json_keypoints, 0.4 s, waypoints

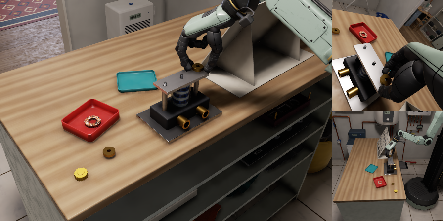R 602 -26 147, -1 0 -100, 96 29 -1, 31, tips 19 31 149, 30 81 150, 9 81 149, -13 49 79. Camera 208 685 628, 45 -64 -62, -81 -58 2
{"arm": {"points": [602.8, -25.3, 266.8, 578.0, -33.1, 147.0, 626.5, -18.4, 146.7], "thumb": [19.1, 31.3, 148.6], "index": [30.4, 81.2, 150.1], "middle": [8.6, 80.9, 149.5], "ring": [-13.4, 48.7, 79.0]}}

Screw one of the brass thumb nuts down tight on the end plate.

{"arm": {"points": [603.7, -25.2, 266.4, 587.7, -44.6, 146.6, 617.7, -6.7, 146.2], "thumb": [19.1, 33.3, 148.6], "index": [30.4, 79.2, 150.1], "middle": [8.6, 80.0, 149.5], "ring": [-13.4, 48.5, 79.7]}}
